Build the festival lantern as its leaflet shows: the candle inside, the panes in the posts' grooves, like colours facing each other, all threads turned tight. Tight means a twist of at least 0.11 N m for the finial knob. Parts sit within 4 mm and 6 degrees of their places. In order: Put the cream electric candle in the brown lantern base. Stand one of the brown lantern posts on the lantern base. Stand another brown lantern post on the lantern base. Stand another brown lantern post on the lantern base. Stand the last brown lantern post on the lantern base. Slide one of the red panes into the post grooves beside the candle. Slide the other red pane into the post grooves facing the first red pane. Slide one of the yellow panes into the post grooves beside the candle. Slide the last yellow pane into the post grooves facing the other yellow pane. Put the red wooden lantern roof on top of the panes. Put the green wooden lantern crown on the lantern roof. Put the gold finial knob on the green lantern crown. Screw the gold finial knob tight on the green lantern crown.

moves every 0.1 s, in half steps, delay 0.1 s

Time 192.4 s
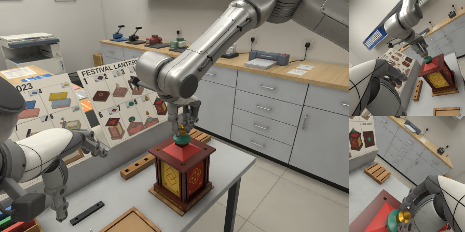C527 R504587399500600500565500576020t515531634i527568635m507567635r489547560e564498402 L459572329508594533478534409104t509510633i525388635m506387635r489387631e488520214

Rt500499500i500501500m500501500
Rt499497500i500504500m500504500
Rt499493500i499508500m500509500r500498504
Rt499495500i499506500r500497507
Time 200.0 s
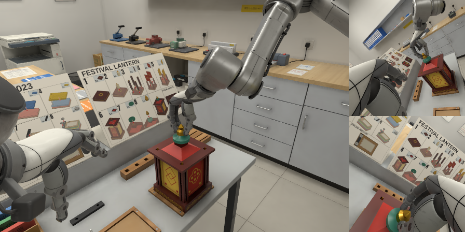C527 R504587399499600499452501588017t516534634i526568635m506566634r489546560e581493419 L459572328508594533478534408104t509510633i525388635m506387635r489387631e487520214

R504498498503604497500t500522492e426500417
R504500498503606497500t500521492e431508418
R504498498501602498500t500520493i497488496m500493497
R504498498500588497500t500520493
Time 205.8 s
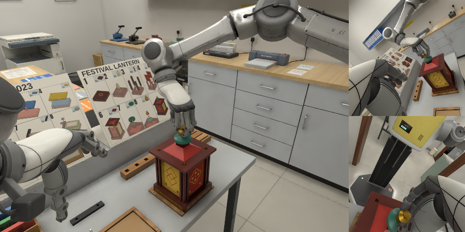C527 R504587399500600500551500414021t515531634i526569636m507568635r489543571e569512419 L459572329508594533478534409104t509510633i525388635m506387635r489387631e488520214

Rt502522493i498489496m500492496r500500497
R503500500500502500500t504532487i497484494m499487494
R503498500500520500500t503531487r500500497
R503496500500544500500t503530488i497483495m499487495r500500497
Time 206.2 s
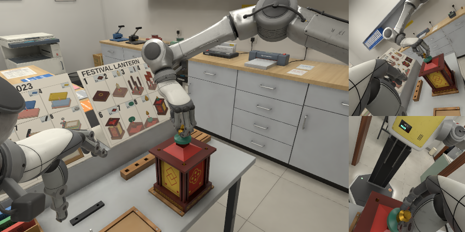C527 R504588399501600500545500411016t516535633i525568635m506566634r489543568e570512420 L459572329508594533478534409104t509510633i525388635m506387635r489387631e488520214

R504498501502568501500t503529488i498483494r500500497
R504498501500588503500t503529488r500501497e563466543
R504496501499596502500t502527489i498485494m500490495r500501497
R504496501499598502500t502525490i497487495r500501497
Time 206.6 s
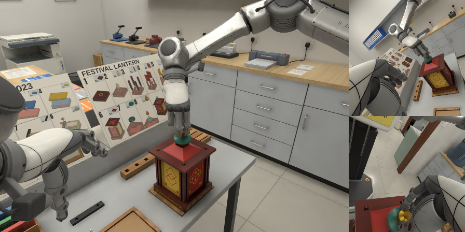C527 R504588399501600500487500401015t516535634i527567635m506565634r489544564e583505428 L459571329508594533478534409104t509510633i525388635m506387635r489387631e488520214

R503498500500598503500t502524491i497487496m500491496r500501497
R506498500500598503500t501523492
R506496500500598503500t502524491r500501498
R503496500500598503500t501524491r500502499
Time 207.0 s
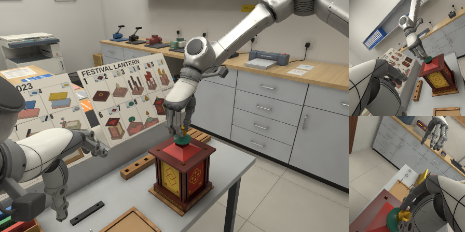C527 R504587399501600500423500436016t516535634i526568635m506565634r489545561e595493430 L459572329508594533478534409104t509510633i525388635m506387635r489387631e488520214

R503498500502598501500t501523492
R503498500502598501500t501522492m500492496
R504498498502598501500t501522492
R503498500502598501500t501522492i497487496e452436383
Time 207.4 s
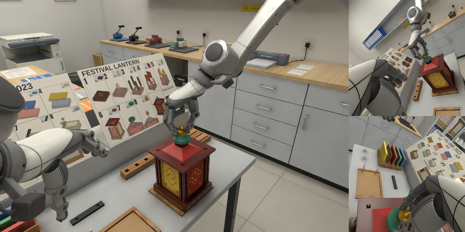C527 R504587399500600499400500504016t516534634i526568635m506565634r489547560e593478414 L459572329508594533478534408104t509510633i525388635m506387635r489387631e488520214

R502496501503598500500t501523492m500492497e449456386
R503498503503598500500t501523492e449476405
R506500502504600498500t501523492i498486495e451498435
R506500500504598498500t501522492e451522469
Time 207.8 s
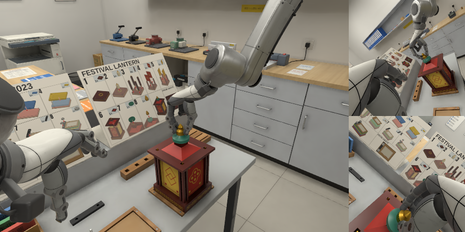C527 R504587400499600498429500571016t516535634i526568636m506566635r489547560e584472397 L459572328508594533478534409104t509510633i525388635m506387635r489387631e487520214

R510502498503584497500t500522492e454526474
R507500498503568497500t500521492
R505498497503550497500t500521493i497487496
R504498495501538498500t500521493
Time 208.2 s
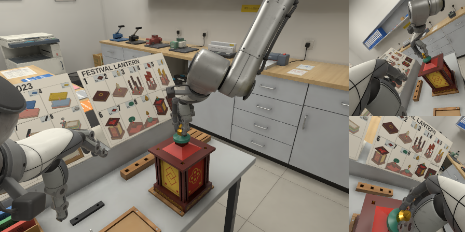C527 R505587399500600499475500597016t516534634i527567635m506565635r489547560e576475391 L459572329508594533478534409104t509510633i525388635m506387635r489387631e487520214

R503498497501530498500t500522493
R503500500501528498500t500522493
R503498500500528500500t500521493i497488496m500493497
R503498500500530500500t500520493
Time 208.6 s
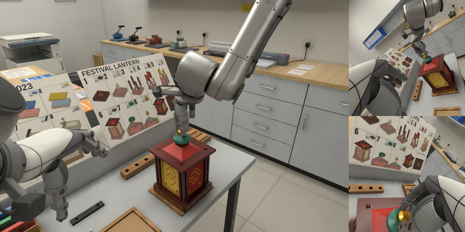C527 R505587399500600500497500600016t516534634i527567635m506565635r489547560e572478387 L459572329508594533478534408104t509510633i525388635m506387635r489387631e487520214

R503498500500530500500t500520493i497489496m500494497
R503498500501528498500t500519493
R503498500501528498500t500519493
R503498500500530500500t500522492i498487496m500493497
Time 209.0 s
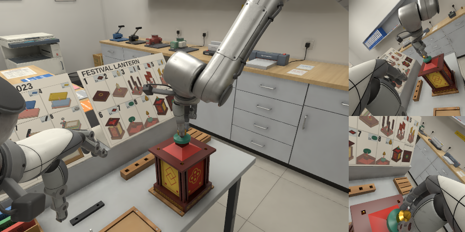C527 R505588399500600500519500598017t516534634i526568635m506566634r489547560e569480385 L459572329508594533478534409104t509510633i525388635m506387635r489387631e487520214

R503498500500530500500t501525491i498486495m500491496e480518486
R503498500500528500500t501526490i497485495
R503498500500528500500t501526490
R503498500500528500500t501525490e484524507
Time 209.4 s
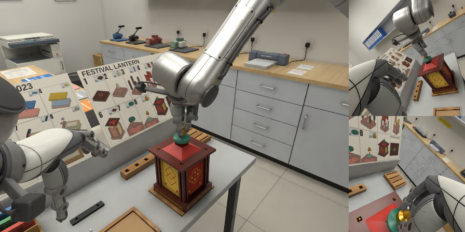C527 R505588399500600500539500592016t516535634i526568635m507565634r489547560e566483383 L459572329508594533478534409104t509510633i525388635m506387635r489387631e487520214

R503498503500520500500t500525491
R503498503t500524491
Rt500524491
Rt500523491i498486495m499492496
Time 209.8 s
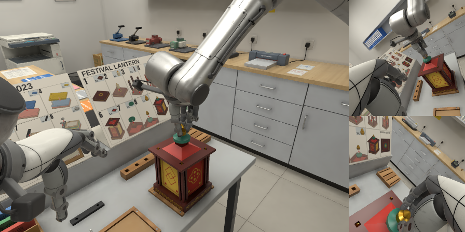C527 R505588399500600500547500588016t516534634i526568635m507565634r489547560e565485384 L459572329508594533478534409104t509510633i525388635m506387635r489387631e487520214

R503498500500502500500t500522492i498487495m499493497
R503498500500510500500t500522492
R503498500500522500500t500522492
R503498500500528500500t500523491i497486495m500492497
R503498500499528502500t500523491
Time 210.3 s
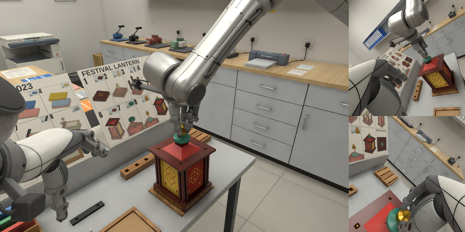C527 R504588399500600501556499583015t516535634i527568635m506565634r489547560e563487384 L459572329508594533478534409104t509510633i525388635m506387635r489387631e487520214

R503498503499518502500t500523492i496485495m500494498
R503498503500508500500t500523492
Rt500523492m500495498
Rt500522492m500496498
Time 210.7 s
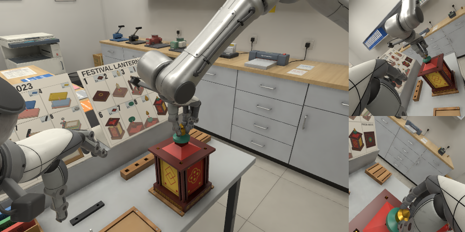C527 R504588399500600500564500577014t516535634i526568635m506563634r489547560e562488384 L459572329508594533478534409104t509510633i525388635m506387635r489387631e487520214

Rt499518494i497487496m500497499
Rt500508498i499494499m500499500
Rt500499500i500501500m500501500
hold
hold
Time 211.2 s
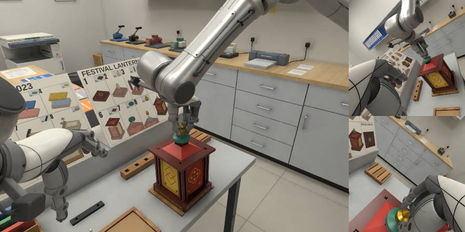C527 R505587399500600500565500576018t516533634i527570636m506564634r489547560e562488384 L459572329508594533478534409104t509510633i525388635m506387635r489387631e487520214

Rt500500499i500501500m500501500
Rt500499500i500502500m500503500
Rt499495500i500506500m500509501r500499502
Rt499492500i499507500m500513501r500497506
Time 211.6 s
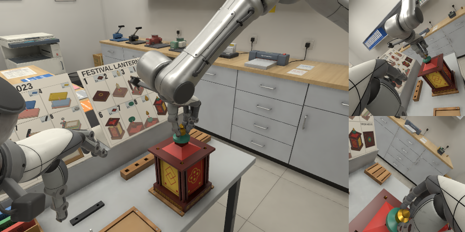C527 R504588399500600500565500576023t515531634i527573636m506568634r489547561e562488384 L459572329508594533478534409104t509510633i525388635m506387635r489387631e487520214

Rt499493500i499504500r500497507
Rt499497501m500504501r500498507
Ri500499500r500499505
R503498500500498500500t500501500m500499500
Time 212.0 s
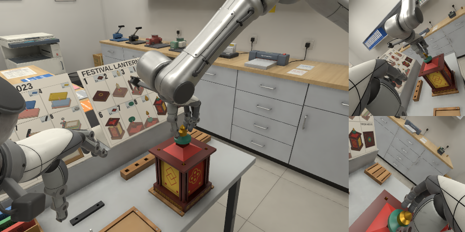C527 R504588399500600500565500576036t514525635i526577636m506577636r489543569e562488384 L459572329508594533478534409104t509510633i525388635m506387635r489387631e488520214

R503498500500474500500
R504498501500442500500r500500501
R504496501500426500500
R506498500499424502500e534466516
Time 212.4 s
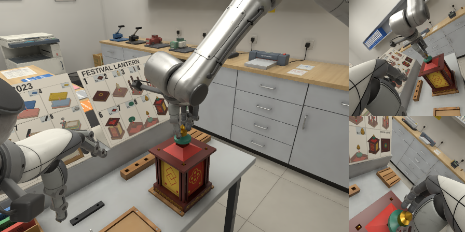C527 R504588399501600500534499594035t514526634i526576636m506577635r489543571e567483386 L459572329508594533478534409104t509510633i525388635m506387635r489387631e488520214

R506498500499448502500
R504498498
hold
hold
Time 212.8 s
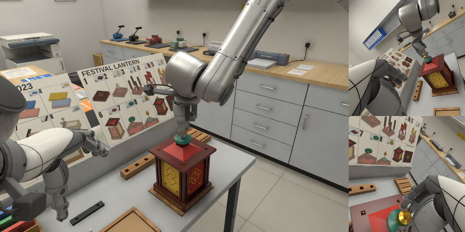C527 R505588399500600500511500599035t514526634i526576636m506577635r489543571e570480387 L459572329508594533478534409104t509510633i525388635m506387635r489387631e487520214

hold
hold
R506496502
R505496504
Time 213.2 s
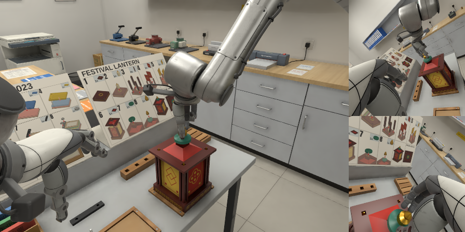C527 R505587399500600500512500599035t514526634i526576636m506577635r489543571e570480387 L459572329508594533478534409104t509510633i525388635m506387635r489387631e487520214

hold
hold
hold
Rt500502500i500496500m500498500
Rt501505500i500493500m500494500
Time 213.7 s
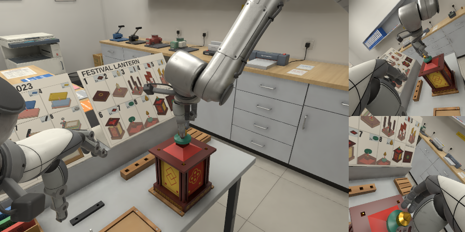C527 R505587399500600500512500599034t515526634i526575636m506576635r489543571e570480387 L459572329508594533478534409104t509510633i525388635m506387635r489387631e487520214

Rt501509500m500491500
R503498500500498500500t501506500i500494500m500495500
Rt500498500i500495500m500495500
Rt500502499i499498499m500499499
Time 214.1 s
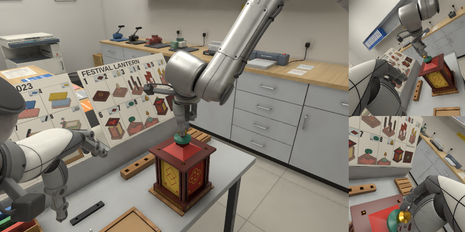C527 R505587399500600500511500599021t515531634i526568636m506569635r489543571e570480388 L459572329508594533478534409104t509510633i525388635m506387635r489387631e487520214

Rt501517495i499494497m500493497r500501498
Rt503529490i498489496m500489495r500500497
R504498501502504501500t503531488i498486495m500487494r500500497
R504498501502514501500t503529488i497485495m499486494r500500497
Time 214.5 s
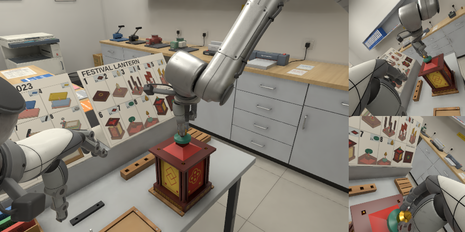C527 R505587399500600500512500599016t516534633i526567635m507567634r489543569e570480387 L459572329508594533478534409104t509510633i525388635m506387635r489387631e487520214

R503498500500522500500t503529489m499486494r500500497
R503498500498526499500t503528489r500500497
R503498500500526500500t503528488r500501497
R503498500500526500500t502528489r500501497
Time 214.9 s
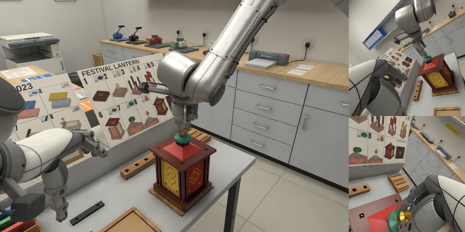C527 R505587400500600500529500596016t516534633i525566635m506567634r489544565e567482386 L459572329508594533478534408104t509510633i525388635m506387635r489387631e487520214

R506498500500526500500t502527489r500501497
R504498501499526502500t502527489i498487495r500501497
R503498500500522500500t502526490i498488496m500488495
R503498500500512500500t502526490r500501498
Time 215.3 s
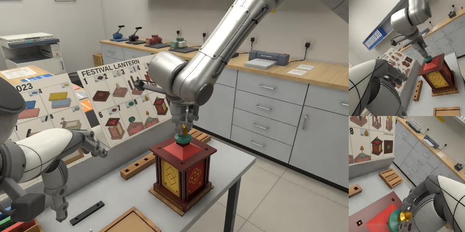C527 R505587400500600500546500589016t516534633i526565635m506567634r489545561e565485385 L459572329508594533478534409104t509510633i525388635m506387635r489387631e488520214

Rt501525490i498489496r500501499
Rt501524491
Rt501524491m500488495
Rt501523491m500489495
Rt501523492i497490497
R503498500t501523492
Rt501523492
R503498500t501523492
Rt501522492
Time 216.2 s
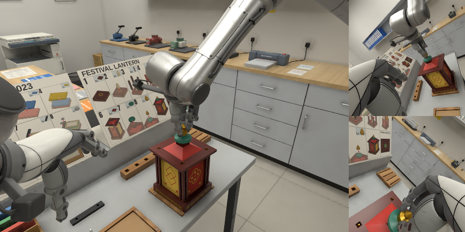C527 R505587399500600500547500588016t516534634i526565635m506567635r489546560e565485385 L459572329508594533478534409104t509510633i525388635m506387635r489387631e488520214

Rt501522492i497491497m500489496
R503498500t501522492m500490496
R503498500500510500500t501522492i497490497
R503498500500522500500t501522492m500489495
R503498500498528499500t501522492
R503498500498528499500t501522492
